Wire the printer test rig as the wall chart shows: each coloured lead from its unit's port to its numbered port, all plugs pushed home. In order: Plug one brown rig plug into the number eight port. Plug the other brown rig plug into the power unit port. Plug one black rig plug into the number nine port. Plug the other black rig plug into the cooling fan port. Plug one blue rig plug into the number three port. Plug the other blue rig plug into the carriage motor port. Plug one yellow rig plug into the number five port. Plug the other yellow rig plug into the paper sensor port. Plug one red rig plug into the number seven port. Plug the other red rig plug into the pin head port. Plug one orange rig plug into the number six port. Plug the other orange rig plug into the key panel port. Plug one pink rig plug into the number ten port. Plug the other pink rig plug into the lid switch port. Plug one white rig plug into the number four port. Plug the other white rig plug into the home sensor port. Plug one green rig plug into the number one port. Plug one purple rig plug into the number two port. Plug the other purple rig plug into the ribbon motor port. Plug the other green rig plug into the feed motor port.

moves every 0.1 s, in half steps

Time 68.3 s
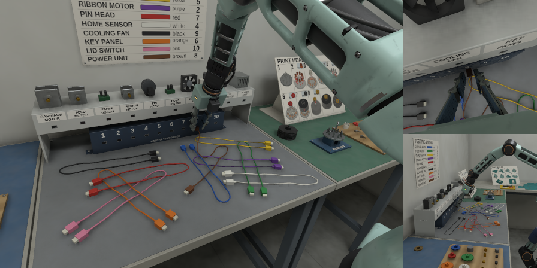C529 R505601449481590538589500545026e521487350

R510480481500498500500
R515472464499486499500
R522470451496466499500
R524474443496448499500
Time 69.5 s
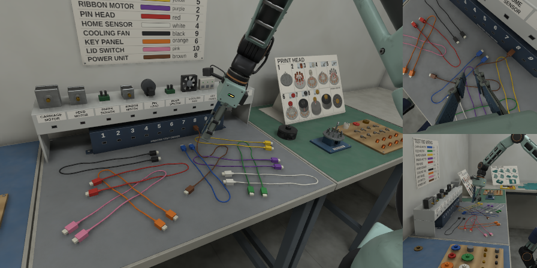C529 R512589412464593500500500600026e543467345

R490496429498434496500
R486496431500434494500
R484500430501436493500e481492485
R479502430501436496500e477492483
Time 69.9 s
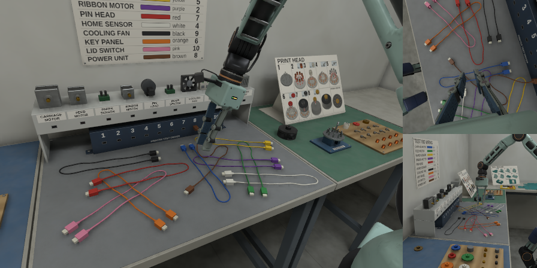C529 R509589396472595484451500587026e541465342

R477502434501438496500
R479506441501446496500
R479508450503456497500
R484510459501468499500
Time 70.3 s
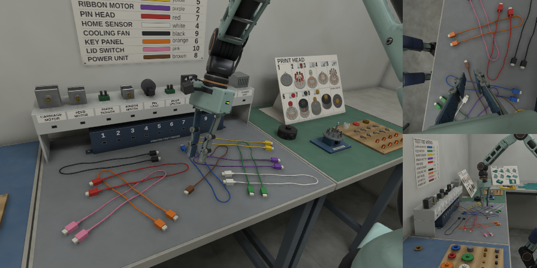C529 R504590383483596477420500560026e537463338

R487512471500484500500
R493512482
hold
hold
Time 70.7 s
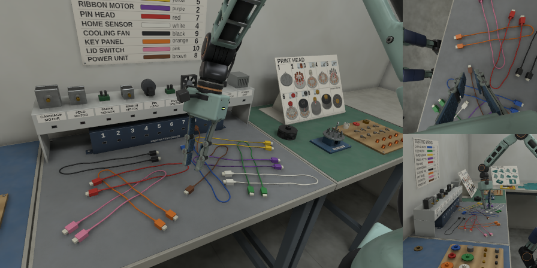C529 R502592379485596476416500554026e536463338

R499500501
hold
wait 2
R500514497500504500500
R498528496500508500500
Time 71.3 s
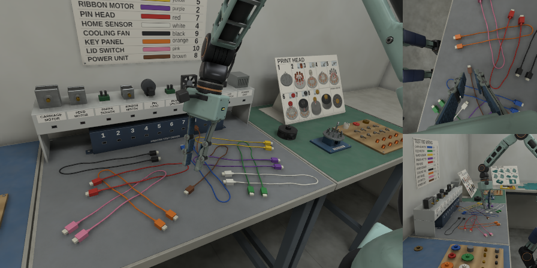C529 R502593379485596476416500555026e536463338

R498544493501514499500
R498556493501516499500
R500556494501510499500
R500550497500504500500
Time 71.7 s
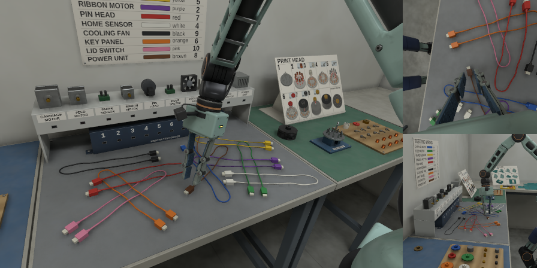C529 R501604377483596478422501562026e534468342

R500536500
R500524500
R500512500
hold
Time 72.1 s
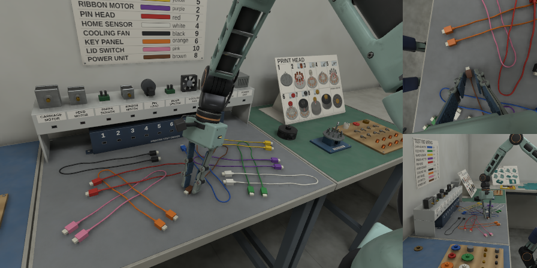C529 R501610377483596478422501563026e534471345

hold
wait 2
R500500500500500500474
hold
hold
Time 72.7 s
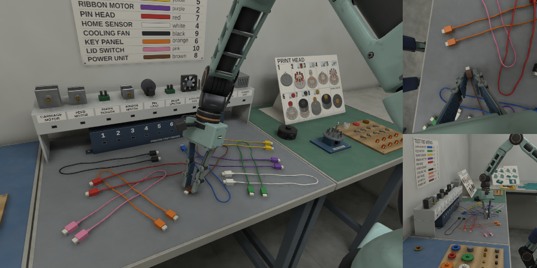C529 R501610377483596478422501563016e534471345

hold
hold
hold
R500490500
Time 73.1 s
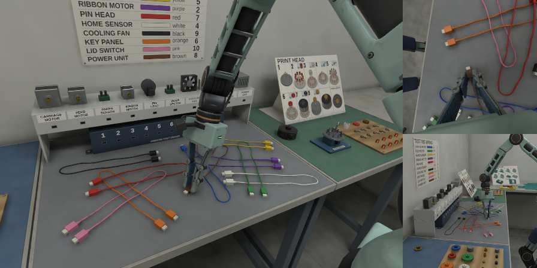C529 R501609377483596478422501563015e534471345

R501470501
R507446507500506500500
R513428515500516500500e512460464
R523418531497530500500
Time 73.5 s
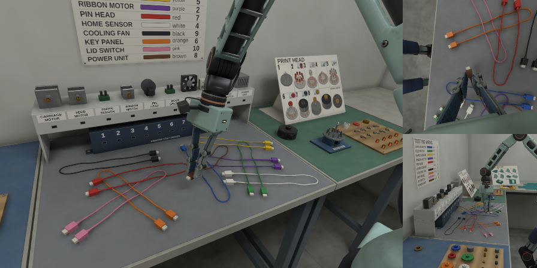C529 R504597380481596480428500569015e536465340

R533418546497542500500
R545428560499550501500
R550438570499552501500
R554450577499552501500
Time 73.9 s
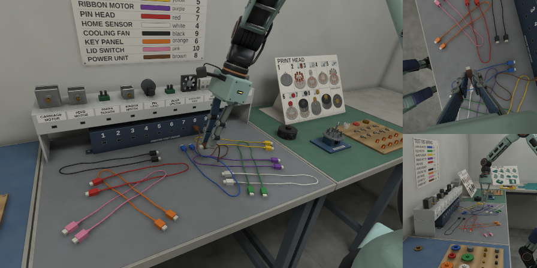C529 R513581393474596487459501591015e542459335

R555460581500550500500
R557466585501550501500
R557472585501550501500
R558476589501550501500e508518524
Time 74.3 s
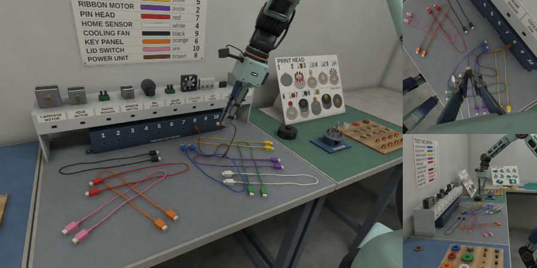C529 R526574412470595498496501600015e547460338

R558482589501550501500
R557486594501550501500
R557492591501550501500
R556496592503550500500
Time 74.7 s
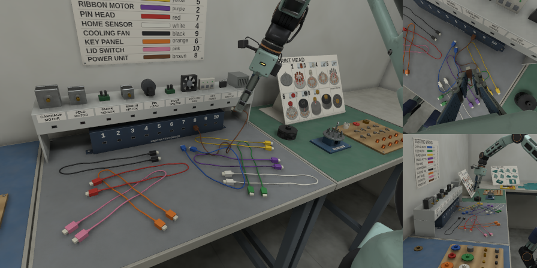C529 R539571432471595509534501594015e549467345

R554502594503550500500
R551506591503552500500
R549512591503554500500
R543516588503554500500
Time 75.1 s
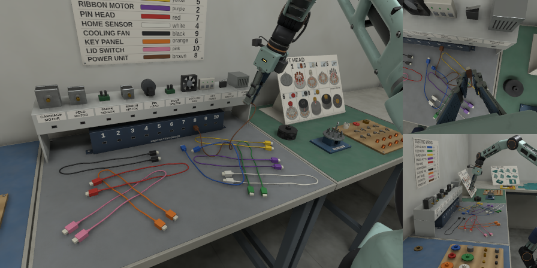C529 R551573452477595520568501573015e551478355

R536522584503552500500
R526524572503546500500
R514526558503540500500
R502524544503528500500
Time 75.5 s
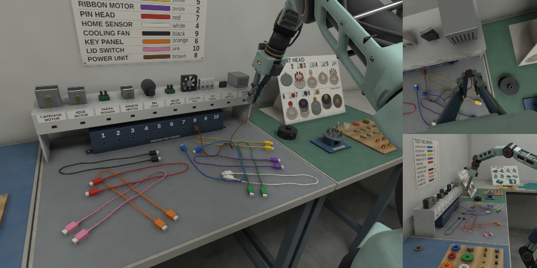C529 R556578467485595527588501547015e551492363

R496518533
R496512521
hold
hold
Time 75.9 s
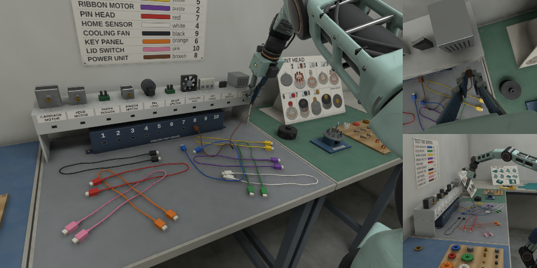C529 R555581470486595528589500545015e552498365

hold
hold
hold
hold
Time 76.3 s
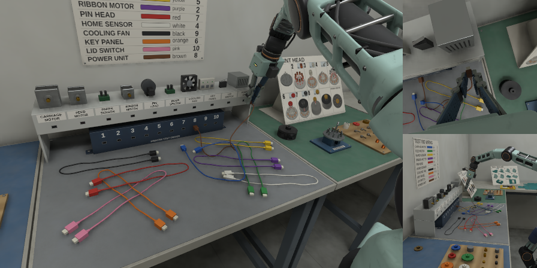C529 R555581470486595528589500545015e552498365

R499500501
R497502506503500500500
R495504511504500501500
R495506511
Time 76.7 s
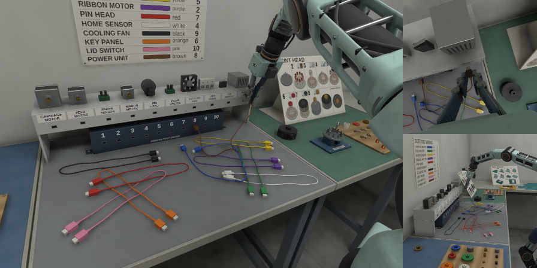C529 R554581472485594530589500545015e552498365

R496508510
R495508509
R495504509
R493504513
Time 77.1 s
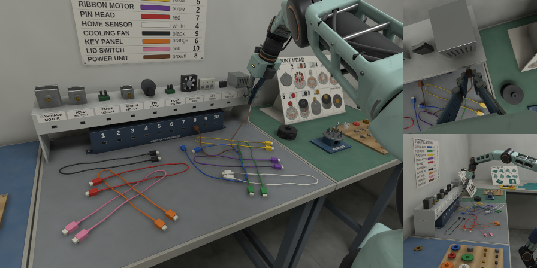C529 R554582473485594529589500545015e552502367

R492504517
R489504520
R486506523
R486506523
